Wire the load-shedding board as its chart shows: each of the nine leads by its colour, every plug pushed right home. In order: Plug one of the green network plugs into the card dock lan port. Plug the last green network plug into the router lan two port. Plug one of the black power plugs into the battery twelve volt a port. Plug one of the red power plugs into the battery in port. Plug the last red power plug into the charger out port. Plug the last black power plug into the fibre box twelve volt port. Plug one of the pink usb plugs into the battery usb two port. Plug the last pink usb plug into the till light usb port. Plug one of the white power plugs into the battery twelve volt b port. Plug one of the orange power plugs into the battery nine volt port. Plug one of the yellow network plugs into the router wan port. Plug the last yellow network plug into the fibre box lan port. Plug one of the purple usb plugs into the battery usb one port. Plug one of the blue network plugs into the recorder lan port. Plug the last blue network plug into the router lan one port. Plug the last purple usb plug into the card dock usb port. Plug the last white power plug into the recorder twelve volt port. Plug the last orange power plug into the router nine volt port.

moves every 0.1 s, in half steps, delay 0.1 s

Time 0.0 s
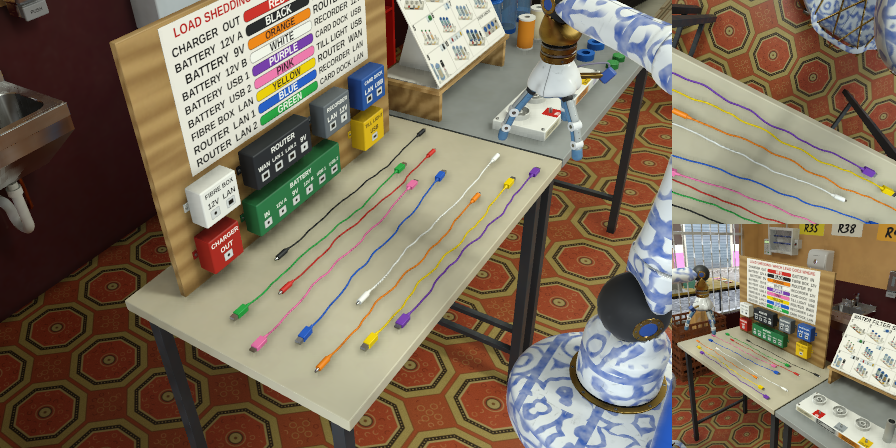C537 R591667533499600500440500420142t500418647i571541647m429541647e628621462

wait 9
R500502500
R500514500t500506500i495497500m505497500
R500524500t500512500i490494500m510494500
R500518500i490494500m510494500
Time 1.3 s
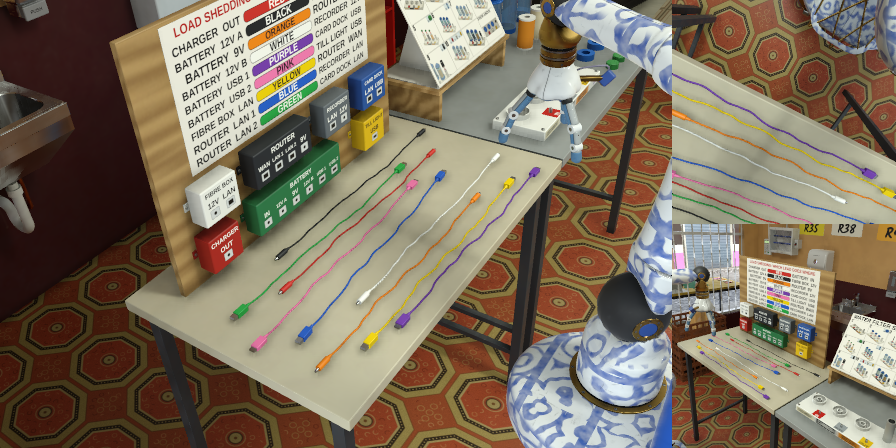C537 R591669533499600500440500420141t500421647i568539647m432539647e628621462

Rt500509499i491495499m509495499
Rt500506500i491495500m509495500
R500500500t500506500i490495500m510495500
Rt500506500i490494500m510494500
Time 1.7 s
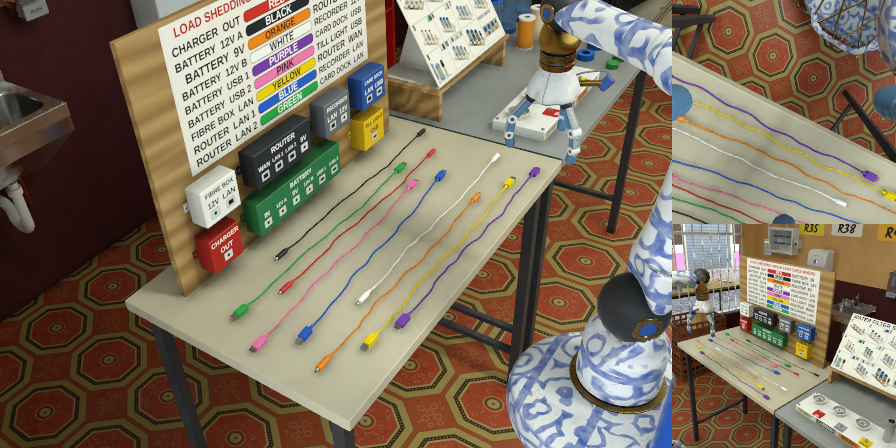C537 R591671533499600500440500420114t500433647i556532647m444532647e629621462

Rt500507500i490494500m510494500
Rt500507500i490494500m510494500
R500492500t500508500i490494500m510494500e500492500
R500478500t500508500i490494500m510494500e500478500
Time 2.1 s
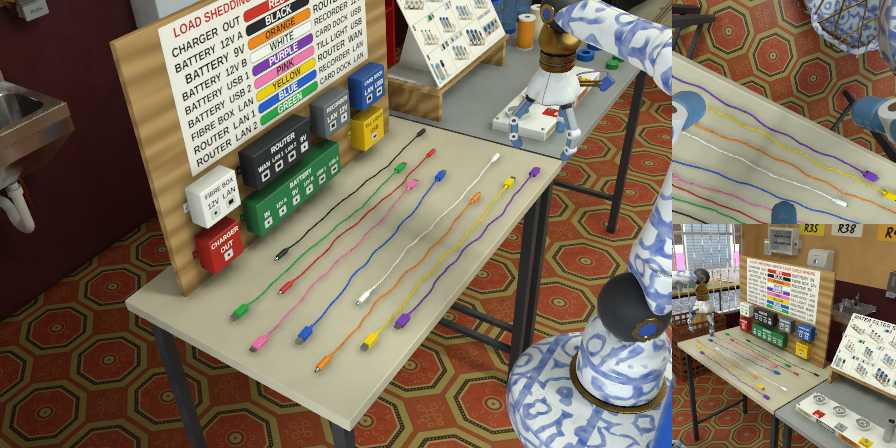C537 R591671533499600500440500420091t500441647i544525647m456525647e629621462

R500464500t500509500i490494500m510494500e500464500
R500452500t500509500i489494500m511494500e497458500
R500448500t500509500i489494500m511494500e497458500
R500454500t500512500i489494500m511494500e499458502
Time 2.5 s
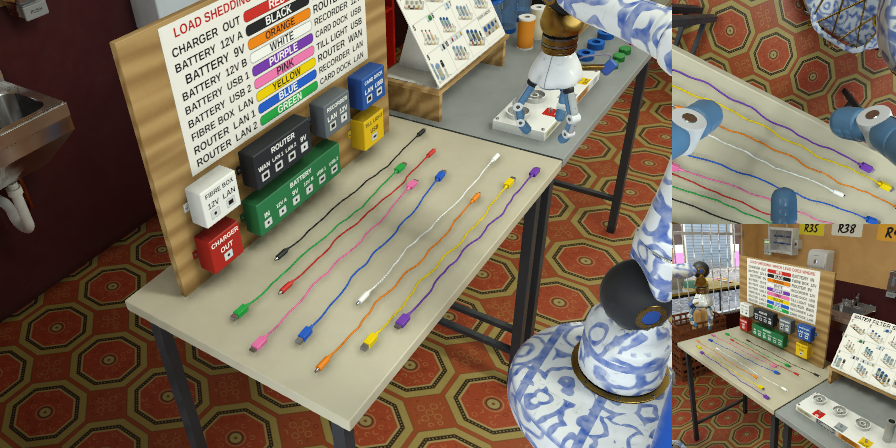C537 R591662533499600500440500420066t500452647i532519647m468519647e629614462

R500458500t500512500i489494500m511494500e500458500
R500458500t500512500i495497500m505497500e500458500
R500458500t500512500i495497500m505497500e500458500
R500462500t500512500i497498500m503498500e500460500
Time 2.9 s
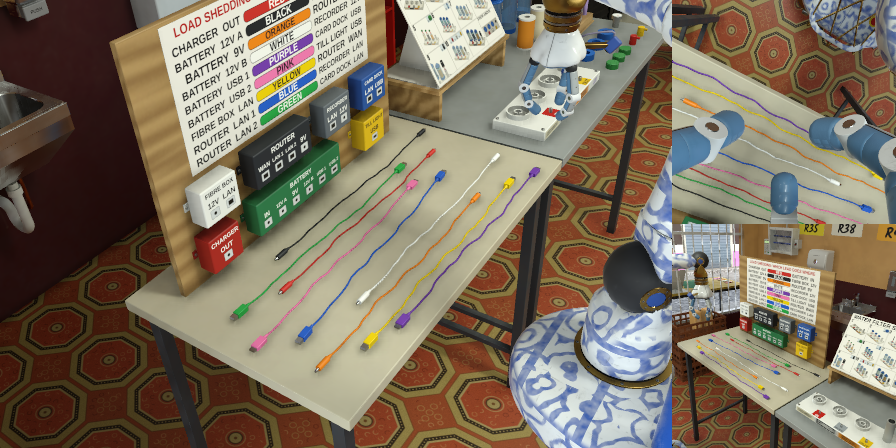C537 R591652533499600500440500420041t500466647i522513647m478513647e628605462

R500472500t500503499i494497498m506497498e503462500
R500486500t500514494i479488489m521488489e503476500
Rt500504500i499500500m501500500
Rt500511497i490494495m510494495
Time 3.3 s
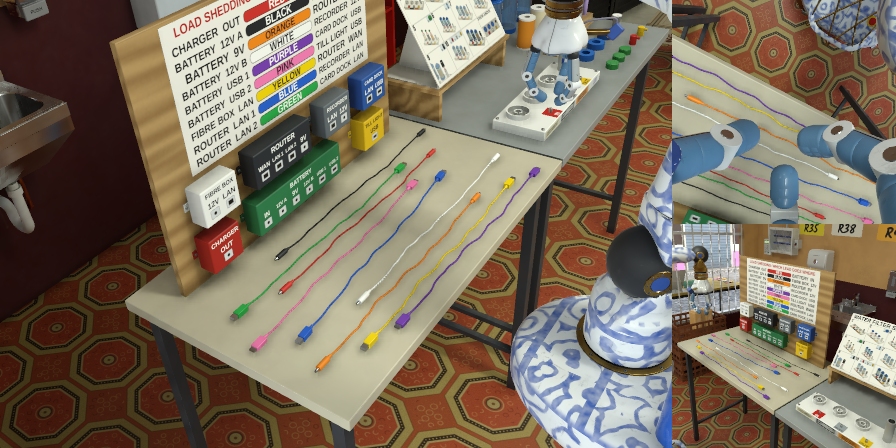C537 R591647533499600500440500420015t500478644i511506642m489506642e629597462

Rt500495503i510506505m490506505
Rt500498502
hold
B504496500
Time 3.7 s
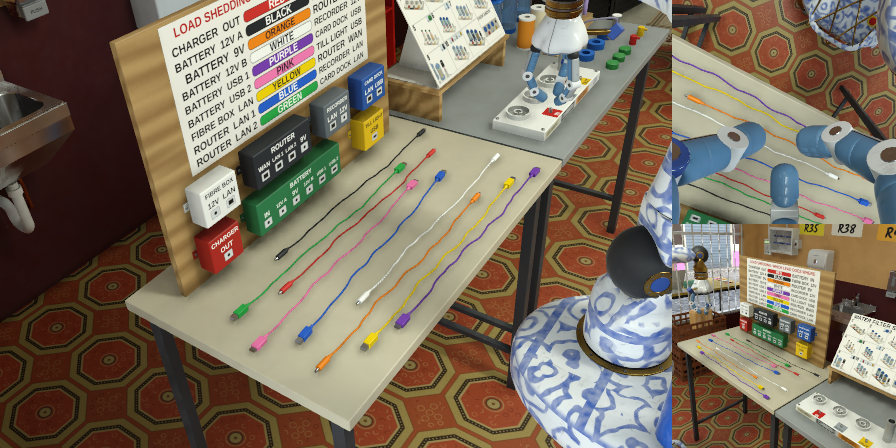C537 R591647533499600500440500420024t500478646i516510646m484510646e629597462

B512488500
B520480500
B528472500
B534465500
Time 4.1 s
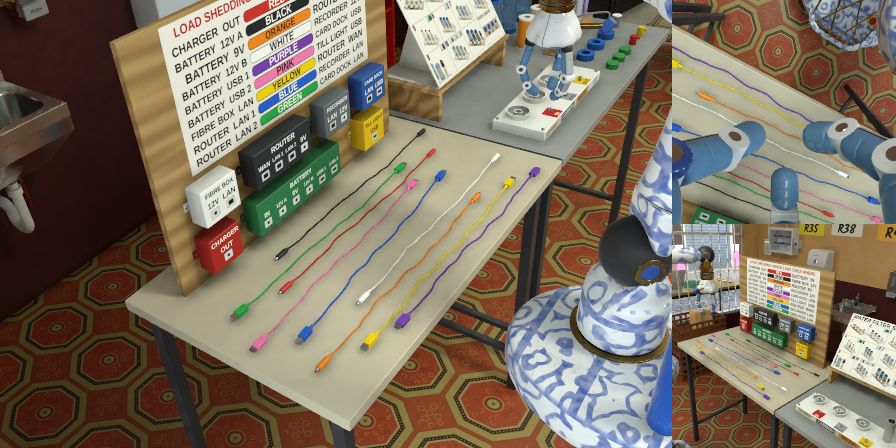C537 R590647541499600500440500420027t500478647i518511646m482511646e628597468

B539460501
B542457501
B543456500
B543457500
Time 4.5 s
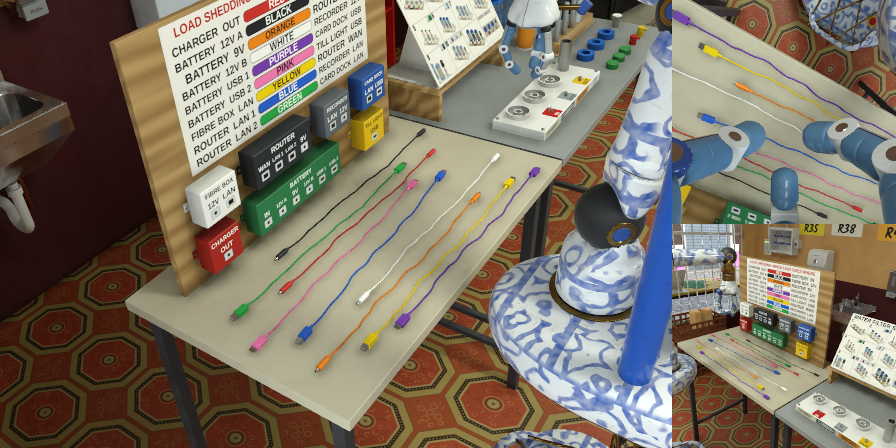C537 R586647566499600500441500420027t500478647i518511646m482511646e624597492

B541459500
B535465500
B529470501
B521478500
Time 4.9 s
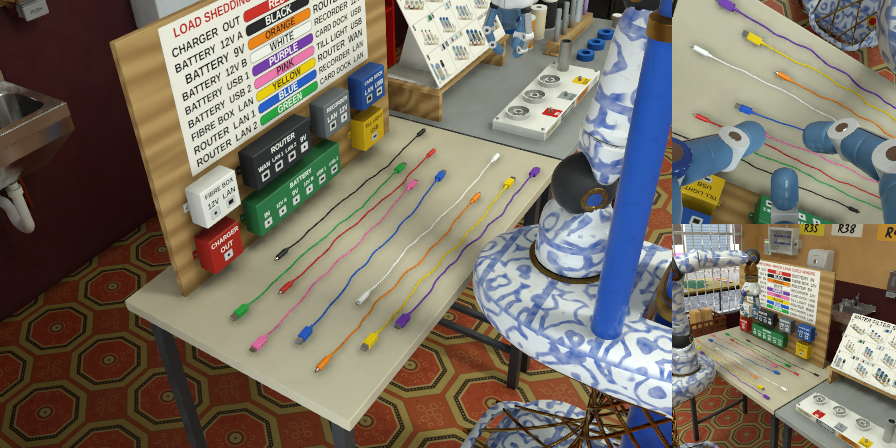C537 R583647590499600500441499420027t500478647i518511646m482511646e621597516

B513486500
hold
hold
hold
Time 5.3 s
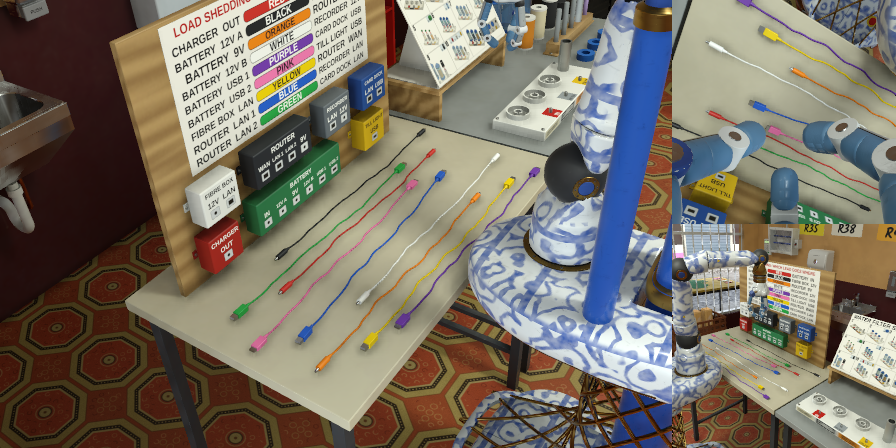C537 R582647596499600500441500420027t500478647i518511646m482511646e619597525

R497500500
R490502500500502503500
R478504499504506505500
R463508499506510509500e489496491
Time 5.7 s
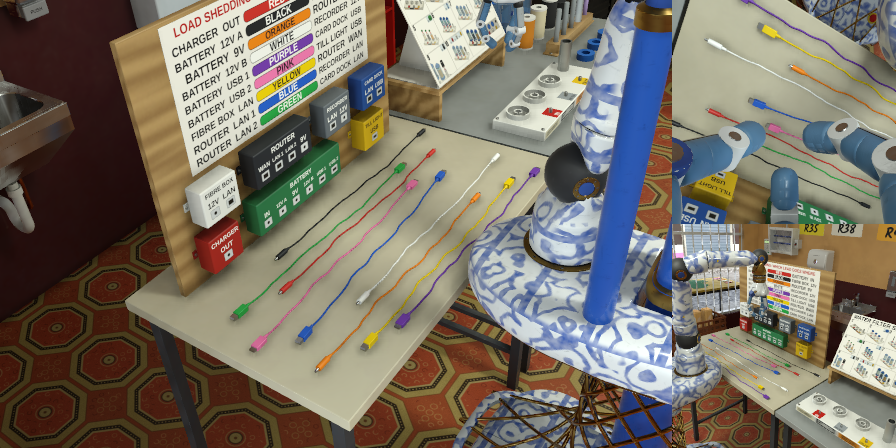C537 R580648596498600500440499420027t500478647i518511646m482511646e619597525

R448510498506512512500e483496489
R432514496505516516500e483496489
R421516495504522521500e481496488
R409520493505526524500e480494487
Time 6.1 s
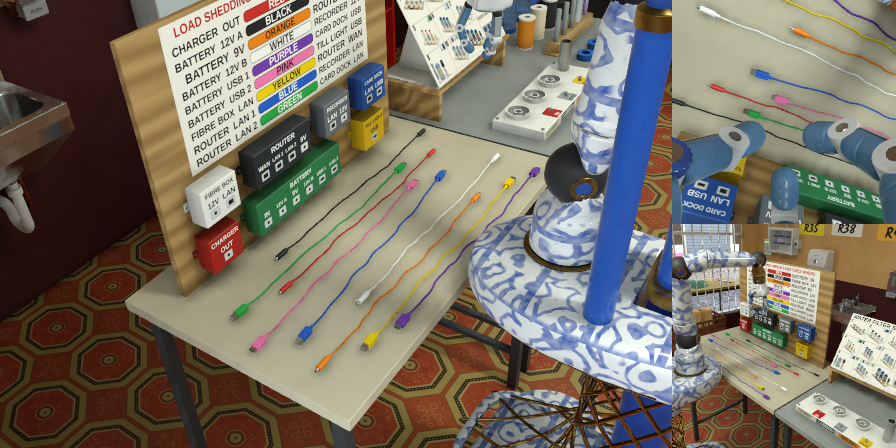C537 R567650596488599505431496427027t500478647i518511646m482511646e616596523

R397526489504532528500e477494485
R390532486500538533500e474496485
R383536486495544536500e470496490
R383542486488552539500e466496494
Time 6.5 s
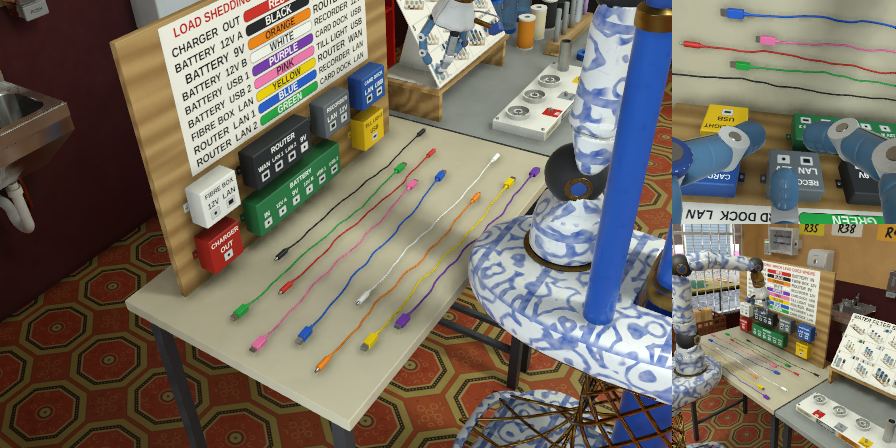C537 R544656593470595512417481447027t500478647i518511646m481511647e610595520

R385550485483558542500e464498495
R390558489477566543500e463500499
R402566493473574542500e461500505
R418576498467584543500
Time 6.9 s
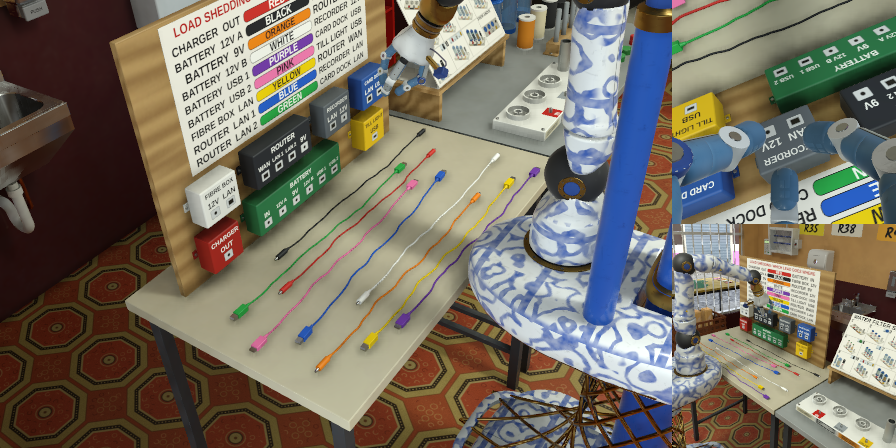C537 R518667591450585517413451493027t500478647i518511646m481511647e601595520

R441586505462592544500
R469594511458600541500
R497600523466600534500e466508534
R526602545490582520500e465512552
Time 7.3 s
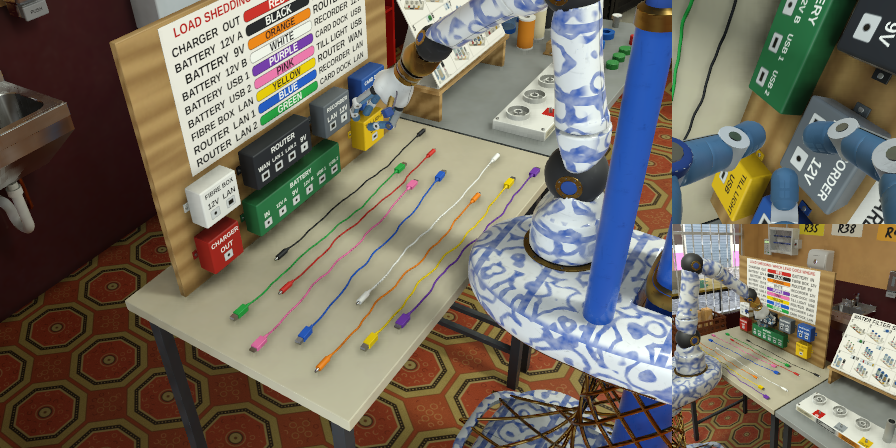C537 R506687593444576533451437560027t500478647i518511646m481511647e591595524

R558600575514566498500e462518569
R583580592527554478500e467524573
R611550595523570477500e482524572
R630520590516598499500e502524572
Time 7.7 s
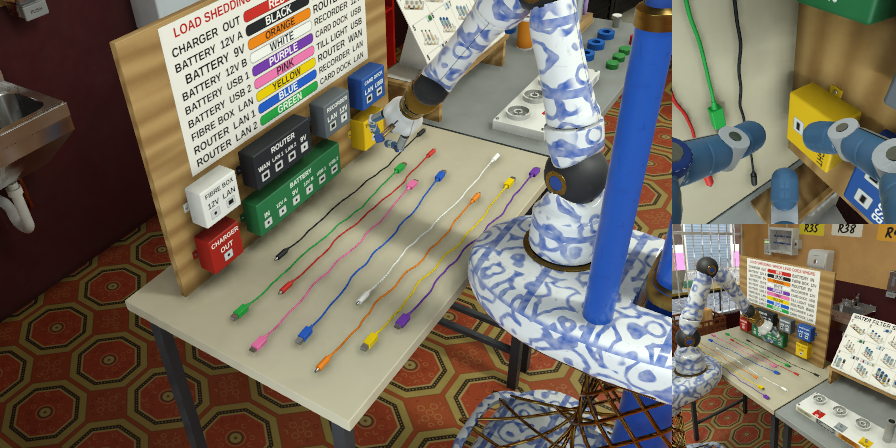C537 R521705611470572563481431570027t500479647i518511647m481511647e583599537

R644498575515616519500e524522571
R656486549519622525500e538524569
R655482518520626530500e549526568
R619488493520622543500e550528563
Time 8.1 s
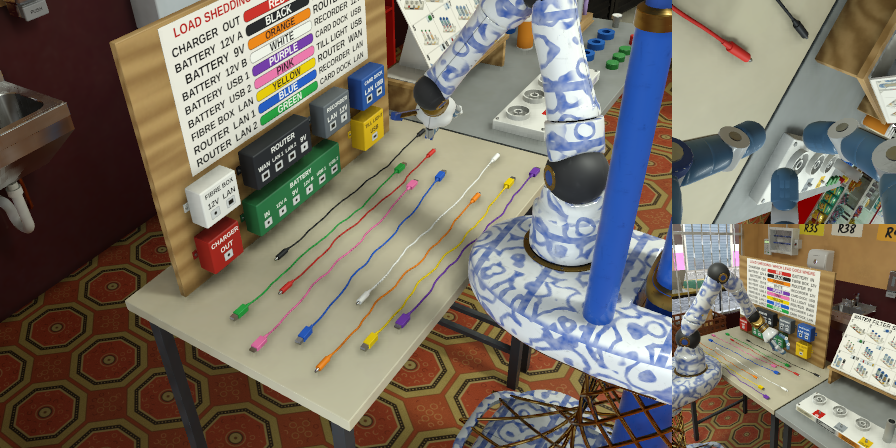C537 R554705625521564574547427550027t500479647i519511647m481511647e588604552

R559502482522608557500e540528553
R507514480523592565500e524526544
R481518483522582567500e518522536
R472518484520576566500e517520531
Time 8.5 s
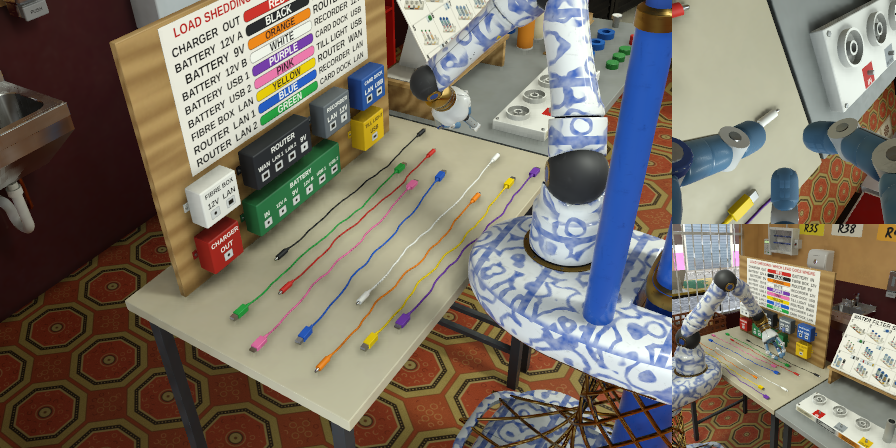C537 R565706620542570558590459485027t500479647i518511647m481511647e597609562

R469516484518576562500e517520528
R469512484516576558500e518520526
R470508487514574554500e519520525
R471506488511574551500e519518522
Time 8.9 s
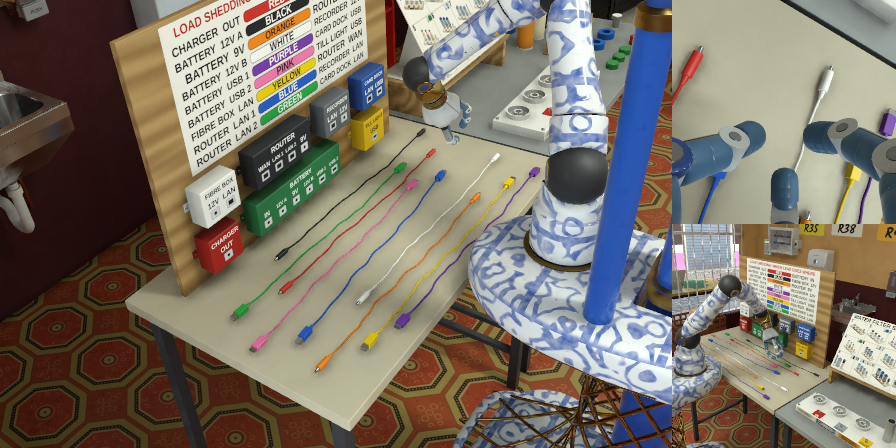C537 R558710617536581546574505433027t500479647i518511647m481511647e600613569

R473504487509572547500e518518519
R474502488507568540500e518518519
R476500489505564536500e518518516
R476498489503562535500e516516515
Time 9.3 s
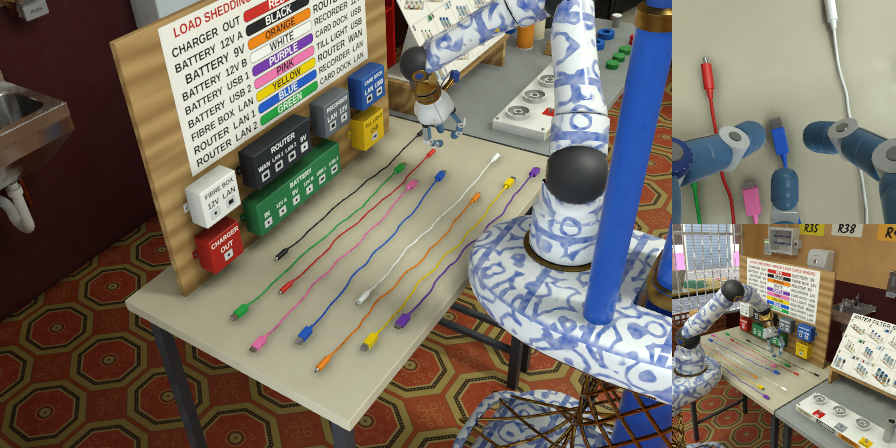C537 R552711613528590535525528407027t500479647i518511647m481511647e604617573

R477494490501558531500e516514512
R482494491499554527500e516514512
R485494493499548522500e514514511
R485494493498542519500e511512509
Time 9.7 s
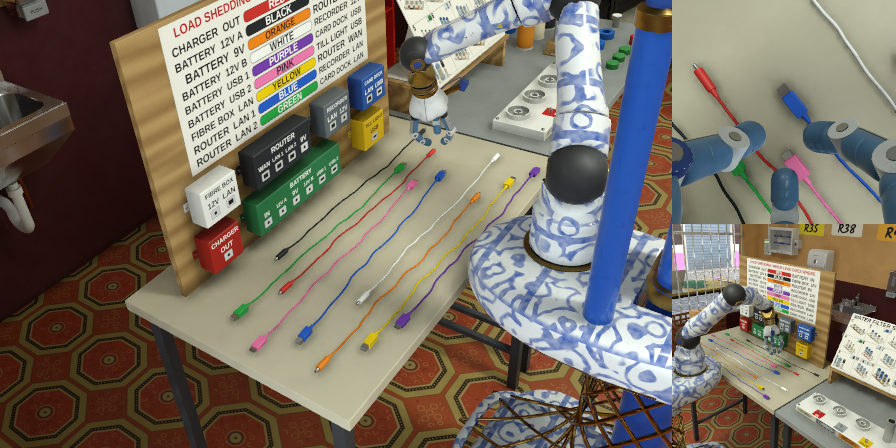C537 R547710611520595525477530407027t500479647i518511647m481511647e608620576

R486496495498536516500e510510507
R491494496497530513500e510508507
R492494497499524512500e508506506
R494496498500518507500e505504504
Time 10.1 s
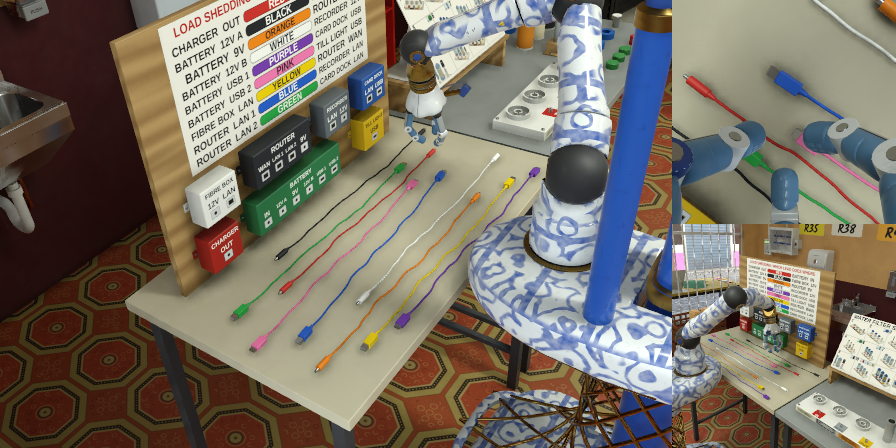C537 R544709610515597520451525417027t500479647i518511647m481511647e610623578

R496498499499512504500
hold
hold
R496492502
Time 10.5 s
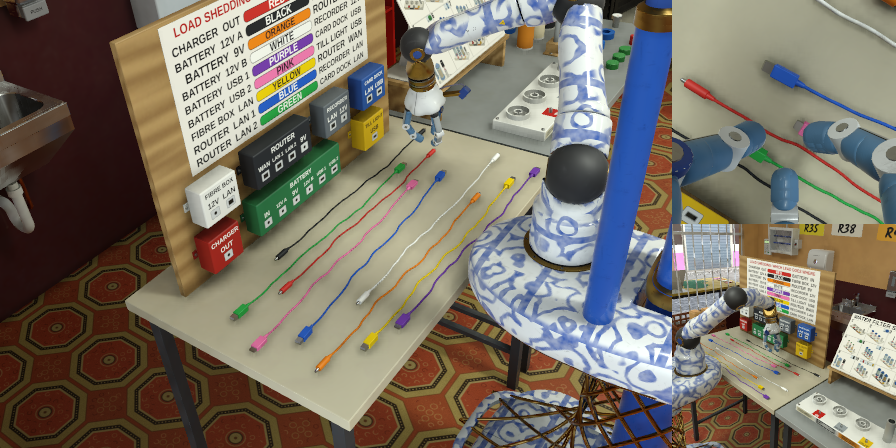C537 R544709609513597518444523420027t500479647i518511647m481511647e610623578

R491484506
R478488516
R463500525
R450524532e456536532
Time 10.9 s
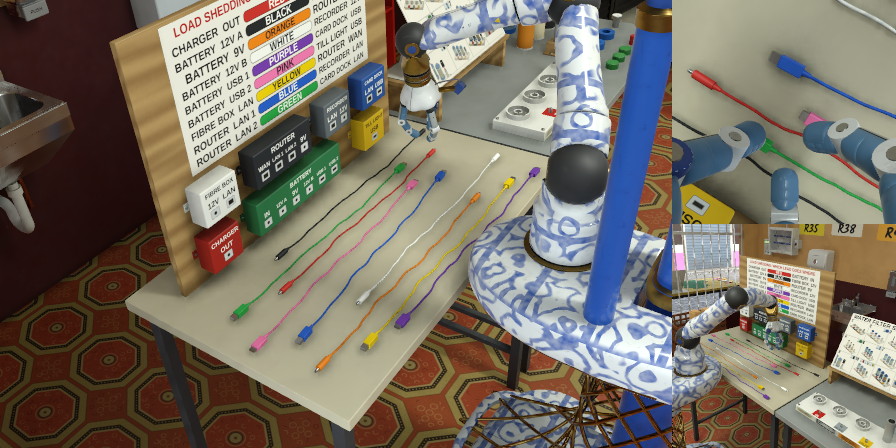C537 R540706612513597518444523420027t500479647i518511647m481511647e608623579

R445544536e448548538
R442558539e442554539
R441562541502500501500
R452558534
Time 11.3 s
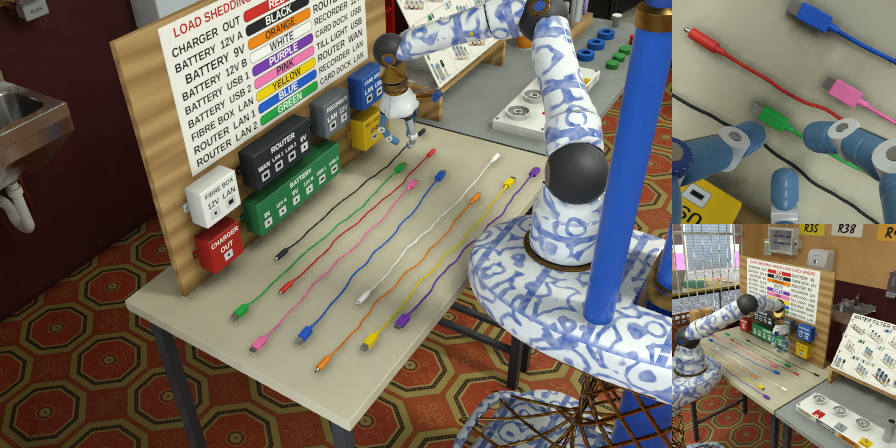C537 R528716620514597518444522420027t500479647i518511647m481511647e597633586

R465550523502500501500
R482534514
R494520505
hold
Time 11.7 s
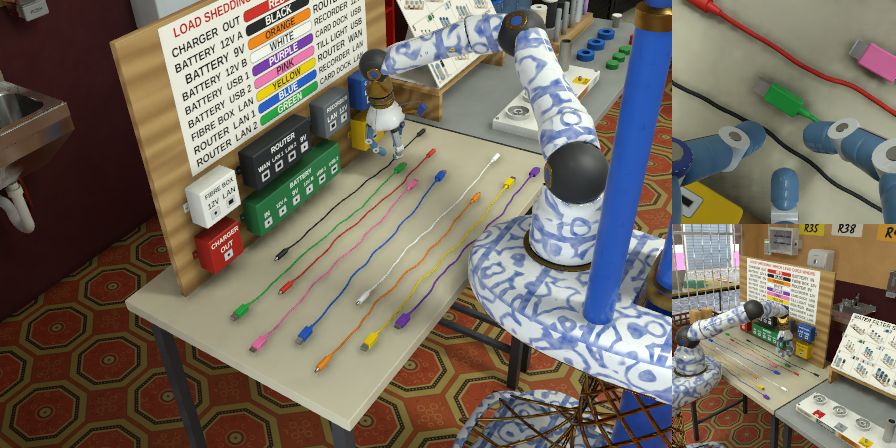C537 R521726625514597518444522420027t500479647i518511647m481511647e588642590

hold
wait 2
R500500500t500502500i498498500m502498500
R502504501t500506498i493496497m507496497
R502506501t500502500i499499500m501499500
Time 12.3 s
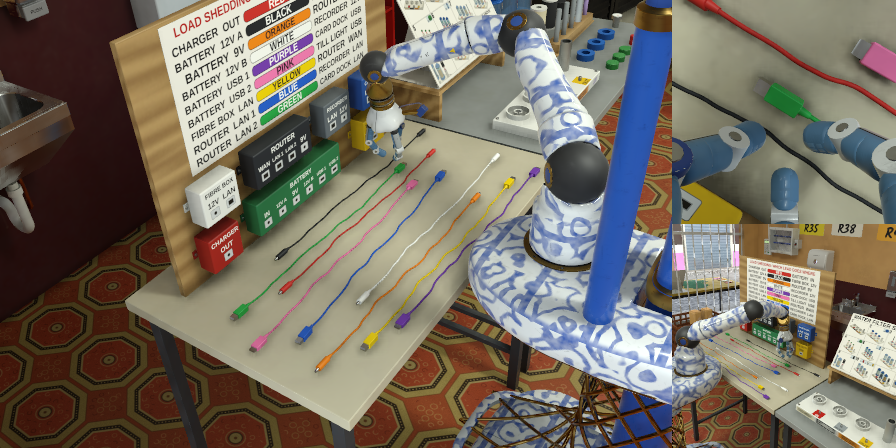C537 R521726625513597518444523420027t500479647i518511647m482511647e588642590

R504508501t500507498i493495497m508495497
R506510499t500499501i502501502m498501502
R504510501m498501501
R504510501i503502502
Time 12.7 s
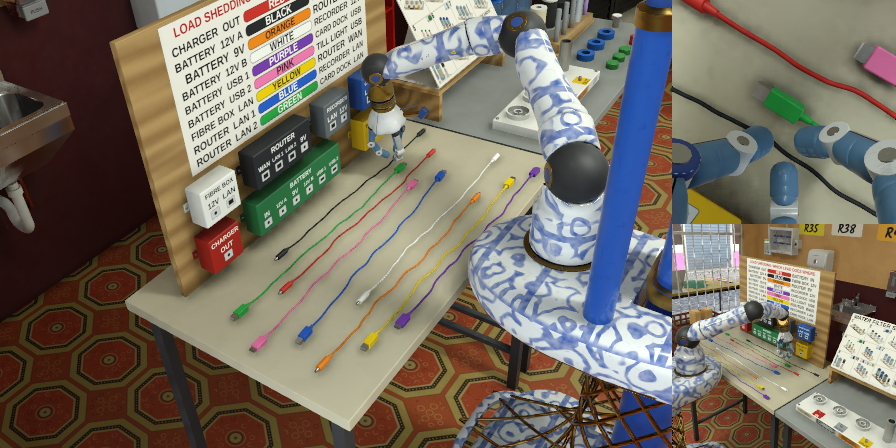C537 R522728625513597518444523420014t500485646i513507645m487507645e588643591

R504510501
R504510501t500499500
R504510501
R504510501
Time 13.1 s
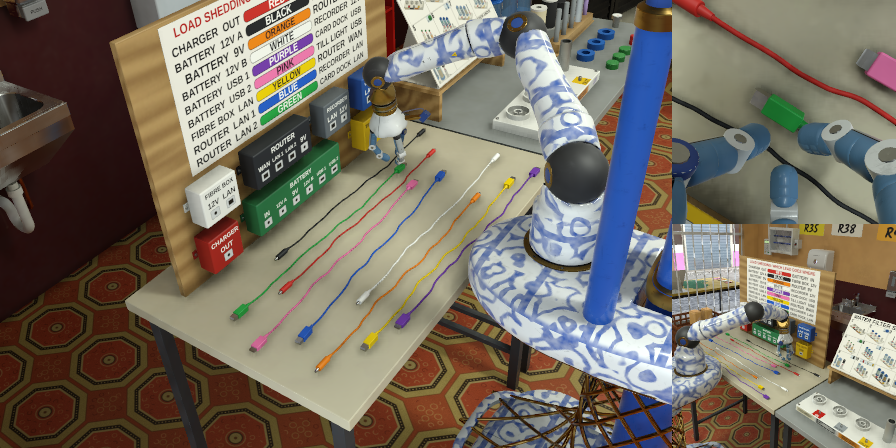C537 R523730625513597518444523420021t500482647i516509647m483510646e589644591

R504510501
R504510501
R504508501
R504508501499498502500
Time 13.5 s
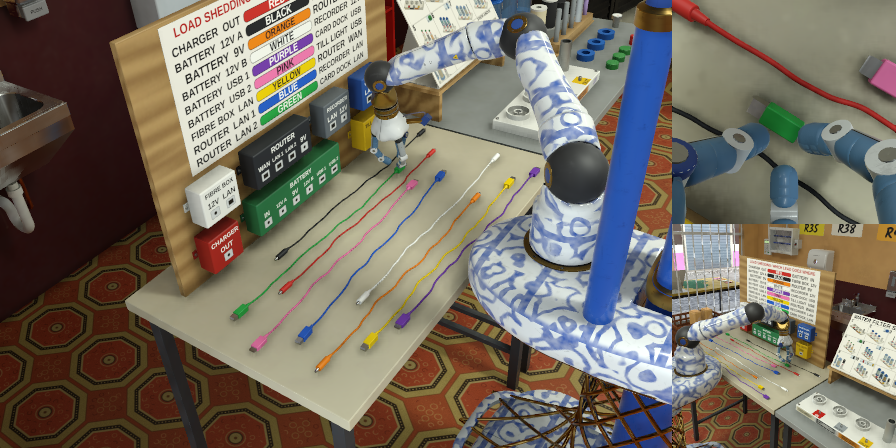C537 R524733625513597518444523420022t500481647i516509647m483510646e589644592

R503510500
R501510498500500500500
R498510499
R500508500
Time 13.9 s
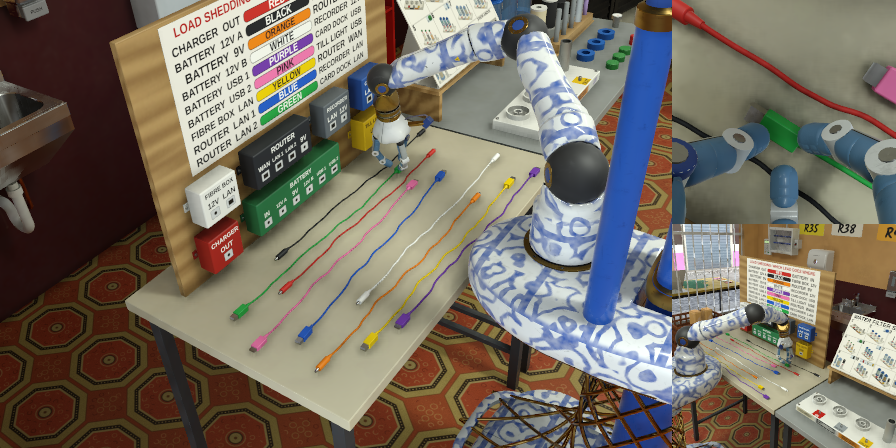C537 R525735625512598518444522420022t500481647i516509647m483510646e590645592

R502506501
R500506500
R499506502
R499504502
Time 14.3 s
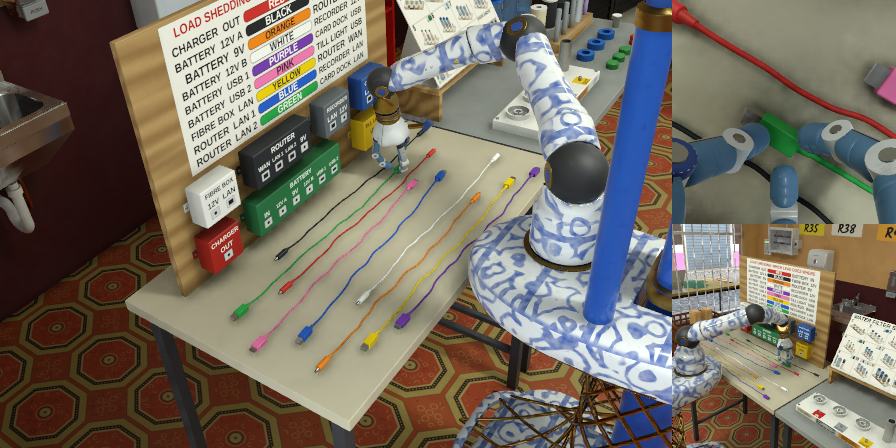C537 R524737625513598518444522420022t500481647i516509647m483510646e589646592

R500500500
hold
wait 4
R502500504
R505500506
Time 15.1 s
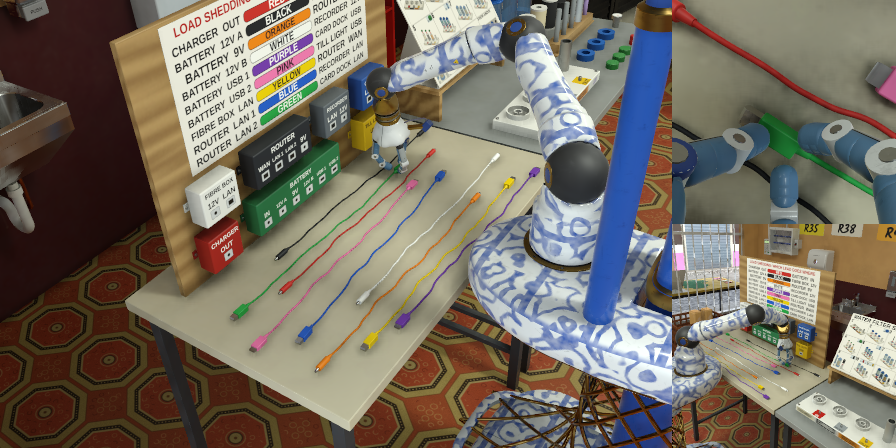C537 R524737626513598518444522420022t500481647i516509647m483510646e589646592

R505502506503500500500
R504504505504500498500
R502504504505500496500
R502506504505500496500
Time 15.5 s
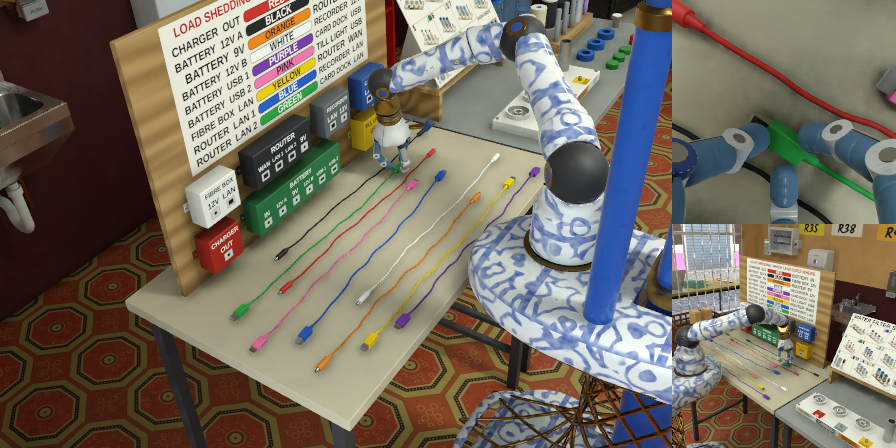C537 R525737627513597520444524420022t500481647i516509647m483510646e589646592

R502506504504500498500
R503504502502500497500
R502504501
hold
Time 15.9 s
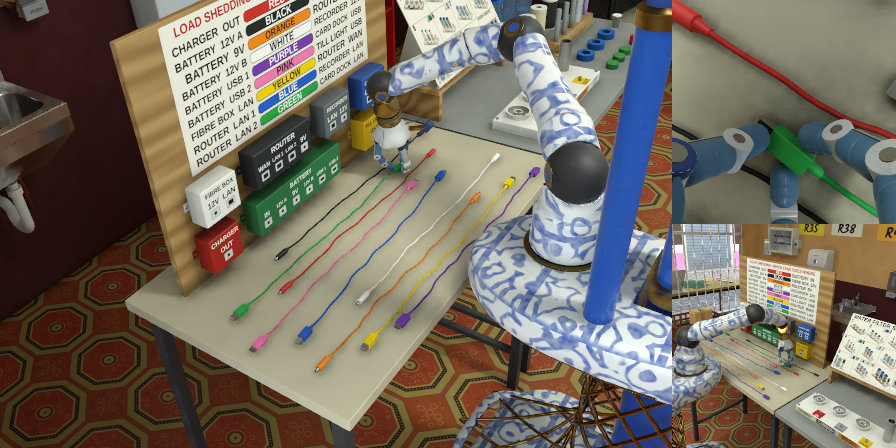C537 R526738628516596523445528421022t500481647i516509647m483510646e588646592

hold
hold
R502502501i495498500m504498500
R502502504502500501500
R502502504503500500500i495497500
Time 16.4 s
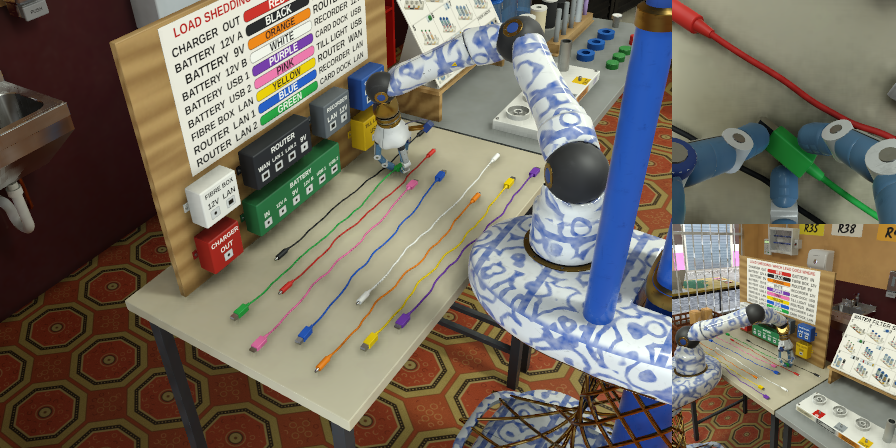C537 R526738628516596523445528421021t500481647i516509647m484509646e588646592

R502502501505500496500t500502499i498499499m502499499
R500502500510500493500t500506498i493496496m507496496
R498502499516500489500t500510496i488494493m512493493
R500500497517500488500t500511495i486493492m514493492
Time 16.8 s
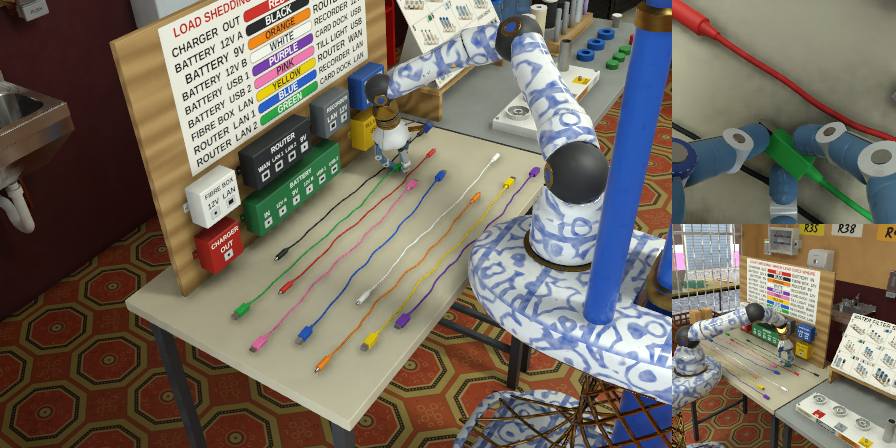C537 R526738628518594527446533423017t500482646i513507647m485508646e586645592

R500498497514500488500t500509496m513494493
R498492499508500493500t500504498i486495492m514496493
R498486499
R500478500i485497493m514497494
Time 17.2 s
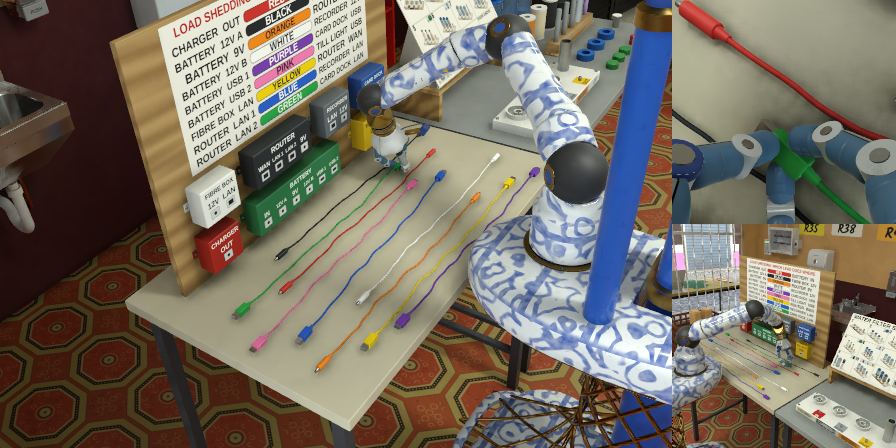C537 R526737628525590536449544426010t500488644i512505645m486505645e581643590

R500476500m514498494
R500484500t500502499m515498494
Ri485497492m515498493
hold
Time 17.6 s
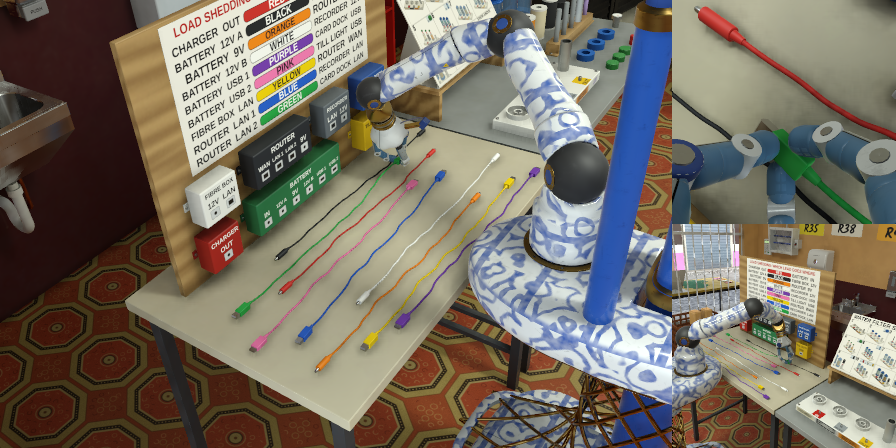C537 R526733628525590536449544426010t500488644i512505646m487506645e581641589

Rm515498493
R500496500500498500500t500503498i482497490m518497491
R500484500503492500500t500504498i480496489m519497490
R501468498504484498500m520496490
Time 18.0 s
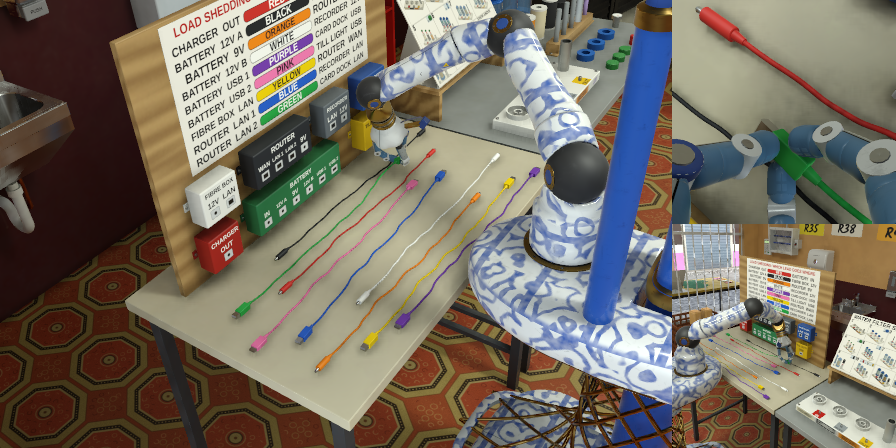C537 R526733628525590536449544426010t500488644i512505645m487506645e582641589

R504444498507472498500e531462486
R507424498507460498500i481497490m519497490
R508420496508452499500t500503499
R509424494510450500500
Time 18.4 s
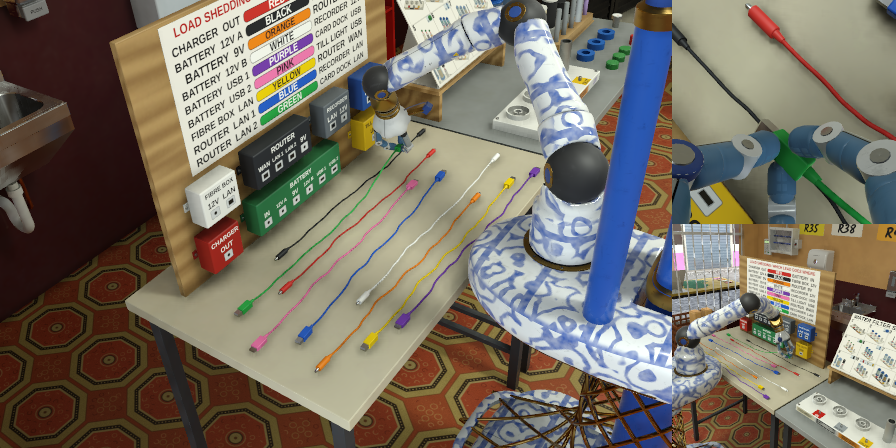C537 R527721628518588545466548419010t500488643i512505645m487506645e588632585

R509434494510450500500
R510440497510448500500t500502499m520498490e565458464
R507450498509448502500i480498490e567470468
R506458499510450503500e569476470
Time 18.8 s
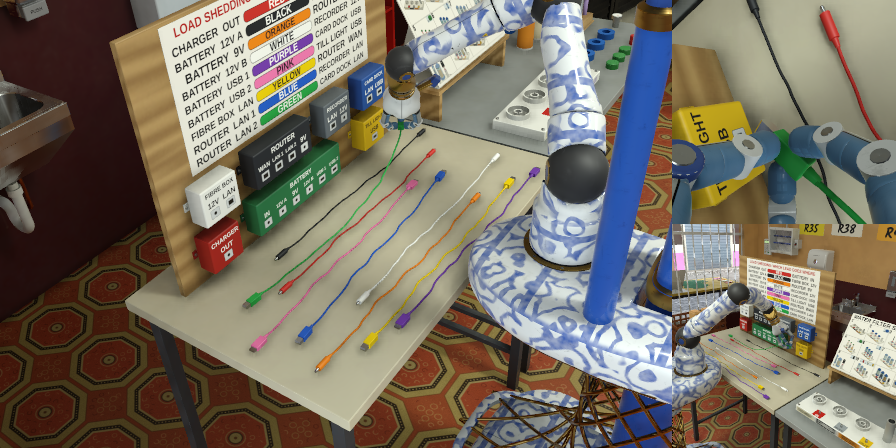C537 R528706627499584555499555416010t500489644i512505645m487506645e601620577

R503464502511450506500e568488477
R501472506508448506500t500501500i480498489
R496478509508448506500
R490484513508448509500i479498489m520498490
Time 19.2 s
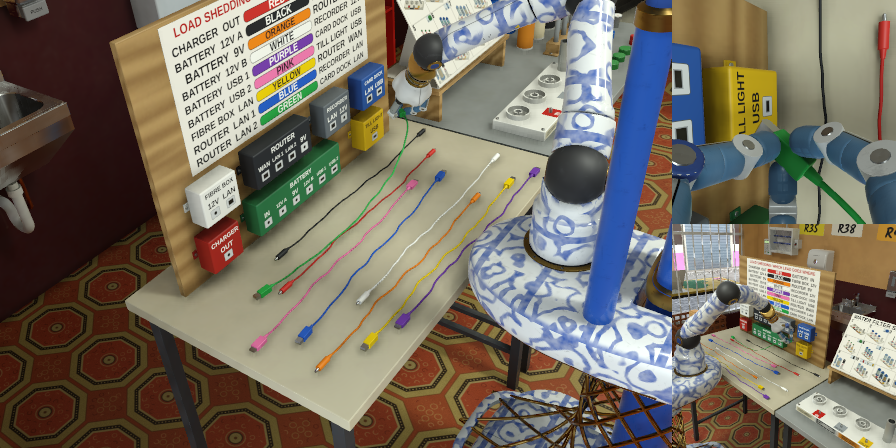C537 R528699627475580555529560426010t500489644i512506646m487507645e616617571

R484488518508450509500
R480492523506454509500
R475496523504462508500t501500500
R476498522502472507500
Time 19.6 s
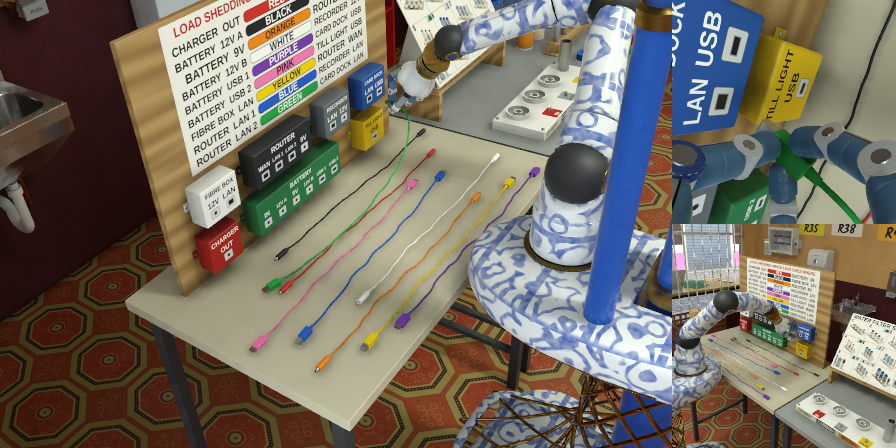C537 R524696630452575545551566444010t500489644i512506646m487507645e627625575

R481500515502484504500
R487500510
hold
hold
